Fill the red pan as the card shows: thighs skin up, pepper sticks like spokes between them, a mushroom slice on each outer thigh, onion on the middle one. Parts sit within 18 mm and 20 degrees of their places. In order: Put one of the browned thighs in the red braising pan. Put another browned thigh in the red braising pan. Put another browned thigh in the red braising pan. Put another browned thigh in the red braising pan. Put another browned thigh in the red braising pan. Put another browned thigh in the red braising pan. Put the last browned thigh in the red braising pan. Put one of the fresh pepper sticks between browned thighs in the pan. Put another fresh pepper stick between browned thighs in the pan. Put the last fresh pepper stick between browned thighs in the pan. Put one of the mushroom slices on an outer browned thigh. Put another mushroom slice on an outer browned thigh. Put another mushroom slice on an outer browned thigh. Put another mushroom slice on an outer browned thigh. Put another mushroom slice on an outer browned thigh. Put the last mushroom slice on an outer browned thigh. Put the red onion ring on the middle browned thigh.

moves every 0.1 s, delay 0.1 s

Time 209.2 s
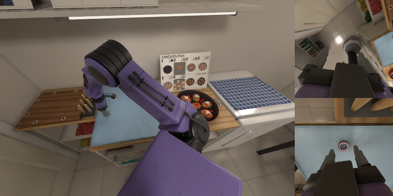C549 R430649347500600500467500594061e479538308 L365559232500600500559500581094e409532166 E446549

R499516499
R498519499
R499517499
R500512499
R500507499
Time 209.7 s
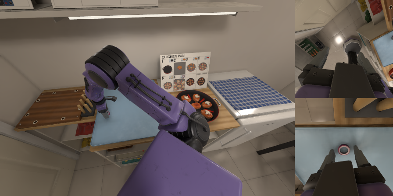C549 R430655347500600500467500594061e476541310 L365559232500600500559500581094e409532166 E446549

R500504500
hold
hold
hold
R500500500500500500472
hold
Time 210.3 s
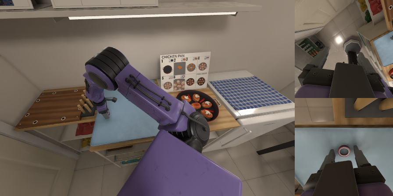C549 R429656347500600500467500594061e476542310 L365559232500600500559500581094e409532166 E446549

hold
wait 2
R500500500500500500495
R500496500
R500490500
R502478500
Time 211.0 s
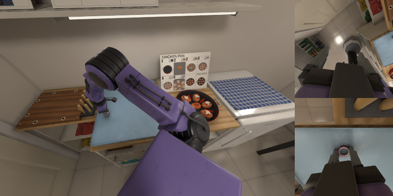C549 R429656347500600500467500594036e476542310 L365559232500600500559500581094e409532166 E446549

R506464501
R519457502
R536459505
R553470508
R565483510e534469500
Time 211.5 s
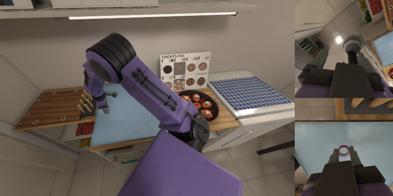C549 R436642348499600500467499594036e486529308 L365559232500600500559500581094e409532166 E446549

R571493511
R573499511
R573500511
R573501511
R573500510
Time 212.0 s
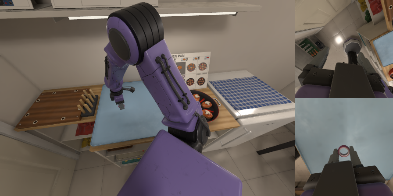C549 R464639352499600500467500594036e500520310 L365559232500600500559500581094e409532166 E446549

R574501510
R574501510500501499500
R573501510
R573500509
R574500508e537493504
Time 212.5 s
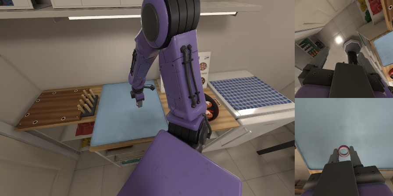C549 R494639357499600500468500595036e517515314 L365559232500600500559500581094e409532166 E446549

R574501507e537495503
R574501506e535497502
R574501505e529498501
R574500505e521499501
R575500504500501499500e514500502
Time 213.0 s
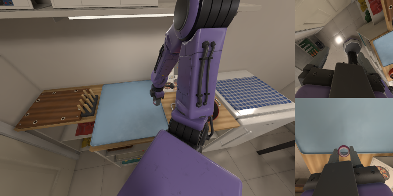C549 R523639359499600500468500595036e531513315 L365559232500600500559500581094e409532166 E446549

R575500503e511502505
R575500503e510504507
R575500503e510506511
R575500503e510508514
R575500503e511510518
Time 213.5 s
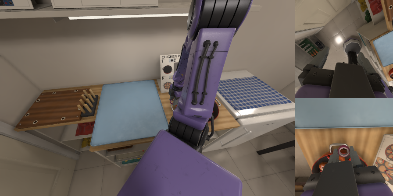C549 R553639360499600500469500595036e537515318 L365559232500600500559500581094e409532166 E446549

R575500503e511513521
R575500503e513515524
R570502503e519516522
R562505502e523517519
R547509501e519516517
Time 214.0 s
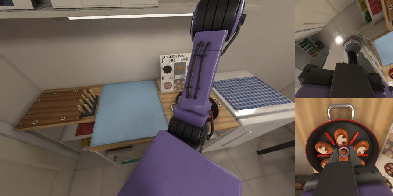C549 R582640361499600500469500595036e544521326 L365559232500600500559500581094e409532166 E446549

R530511501e512514515
R516510501e506511512
Re502506507
hold
hold
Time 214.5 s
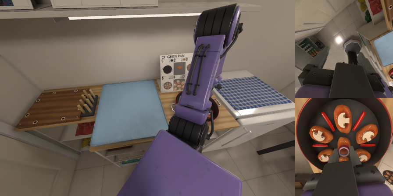C549 R592644361500600500469500595036e547524330 L365559232500600500559500581094e409532166 E446549

hold
R501503500
R501507500
R502511500
R502513500
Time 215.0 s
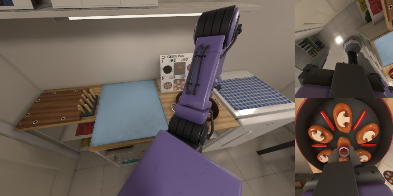C549 R592645362500600500469500595036e548525331 L365559232500600500559500581094e409532166 E446549

R501512501
R500509501
R500506500
R500503500500501500515
hold
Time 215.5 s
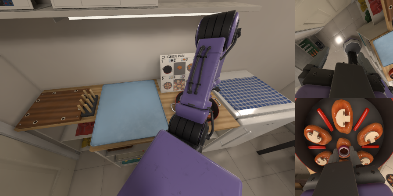C549 R592649362500600500469500595038e550527333 L365559232500600500559500581094e409532166 E446549

hold
hold
R500499499
R500495499
R500487500
R502474501
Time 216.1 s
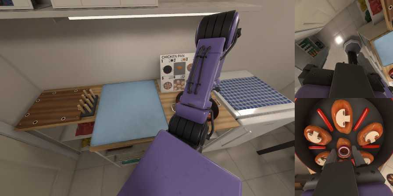C549 R592649362500600500469500595051e550527333 L365559232500600500559500581094e409532166 E446549

R504461501500499500540
R511450503500500500540e478484486
R517443505500500500532e477488490
R526441508e480495497
R532443511e489499501
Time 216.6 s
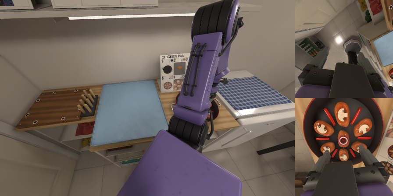C549 R596631363500600500469500595094e544522328 L365559232500600500559500581094e409532166 E446549

R538447513e498505507
R539451513e504508510
R537457512e506511513
R531464510e508511512
R523473508e508508508
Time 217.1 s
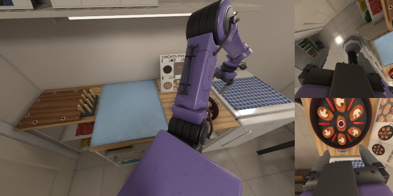C549 R611609368500600500469500595094e542524331 L365559232500600500559500581094e409532166 E446549

R515482505
hold
R504496501
hold
hold
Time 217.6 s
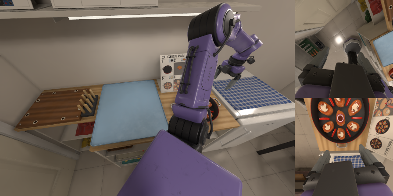C549 R615604369500600500469500595094e544525332 L365559232500600500559500581094e409532166 E446549

hold
hold
hold
hold
hold
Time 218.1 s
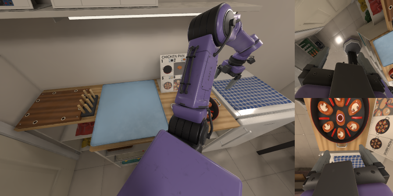C549 R616604369500600500469500595094e545525332 L365559232500600500559500581094e409532166 E446549

hold
hold
hold
hold
hold
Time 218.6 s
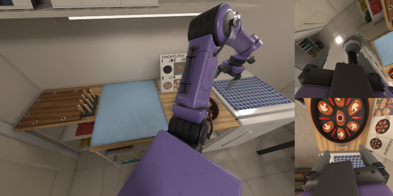C549 R616604369500600500469500595094e545525332 L365559232500600500559500581094e409532166 E446549

done
